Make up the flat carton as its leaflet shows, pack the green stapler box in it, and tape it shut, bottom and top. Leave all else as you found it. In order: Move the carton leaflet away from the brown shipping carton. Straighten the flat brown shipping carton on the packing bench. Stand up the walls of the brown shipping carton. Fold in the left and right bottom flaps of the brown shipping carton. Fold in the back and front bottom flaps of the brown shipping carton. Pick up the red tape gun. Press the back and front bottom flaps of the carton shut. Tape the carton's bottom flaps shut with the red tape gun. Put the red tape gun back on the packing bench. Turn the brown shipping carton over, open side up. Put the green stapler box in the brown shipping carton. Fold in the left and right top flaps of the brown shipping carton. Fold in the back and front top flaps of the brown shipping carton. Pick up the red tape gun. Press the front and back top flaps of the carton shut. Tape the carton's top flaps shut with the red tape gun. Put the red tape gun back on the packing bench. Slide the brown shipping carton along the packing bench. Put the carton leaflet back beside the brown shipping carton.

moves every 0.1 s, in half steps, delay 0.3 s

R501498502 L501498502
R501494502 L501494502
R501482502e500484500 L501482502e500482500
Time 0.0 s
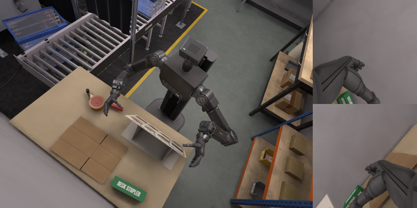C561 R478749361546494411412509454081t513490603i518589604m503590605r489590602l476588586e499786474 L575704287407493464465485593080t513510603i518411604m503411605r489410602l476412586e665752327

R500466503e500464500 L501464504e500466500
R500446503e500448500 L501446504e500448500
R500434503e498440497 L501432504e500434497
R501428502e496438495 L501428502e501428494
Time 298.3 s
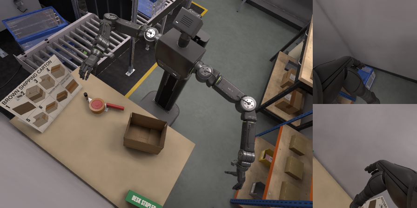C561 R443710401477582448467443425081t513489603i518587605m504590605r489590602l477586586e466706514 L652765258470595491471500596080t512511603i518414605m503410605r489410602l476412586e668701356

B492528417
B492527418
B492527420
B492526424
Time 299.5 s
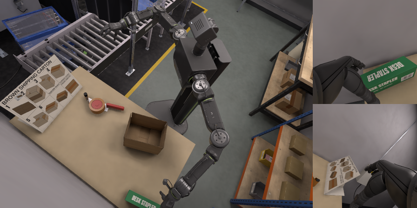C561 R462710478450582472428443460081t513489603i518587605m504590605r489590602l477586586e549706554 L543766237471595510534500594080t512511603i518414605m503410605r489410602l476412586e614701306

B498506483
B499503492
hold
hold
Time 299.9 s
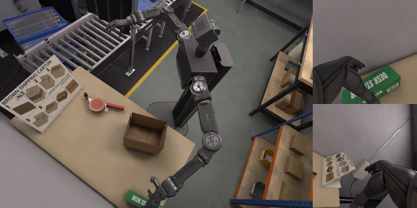C561 R468710486448582477425443466081t513489603i518587605m504590605r489590602l477586586e561706555 L529765240472595513542500591080t512511603i518414605m503410605r489410602l476412586e605701302

L502498502
L508504499
L513512495
L523524492500498500500
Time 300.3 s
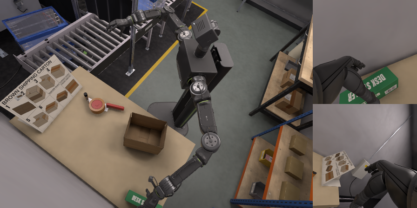C561 R468710486448582477425443467081t513489603i518587605m504590605r489590602l477586586e561706555 L528765240472595513542500591080t512511603i518414605m503410605r489410602l476412586e605701302

L531534489
L533548487500498500500
L533556487500498500500
L525560490
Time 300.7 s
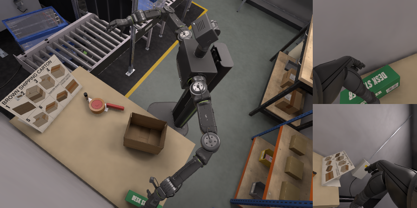C561 R468710486448582477425443466081t513489603i518587605m504590605r489590602l477586586e561706555 L531769239472595513542500591080t512511603i518414605m503410605r489410602l476412586e605702302

L519560494
L510554497500498500500
L506546499
L504534500
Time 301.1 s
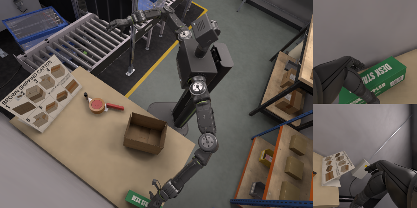C561 R468710486448582477425443466081t513489603i518587605m504590605r489590602l477586586e561706555 L535778237471595513541500591080t512511603i518414605m503410605r489410602l476412586e603704302

L502522502i500498499
L502514502
Lt500495501i499501500m500505500r500506500
L502504502
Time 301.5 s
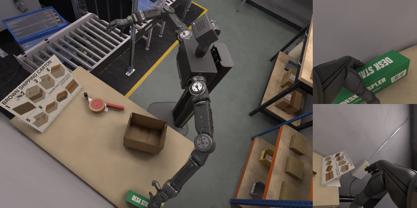C561 R468710487448582477425443467081t513489603i518587605m504590605r489590602l477586586e561706555 L536784236471595512540501592080t512511603i519410604m503410605r489410602l477411585e600707302

Lt500495501m500505500r500506500
Lt500494500m500505500r500506500
Lt500494500m500505500r500506500
Lt500495500m500505500r500506500
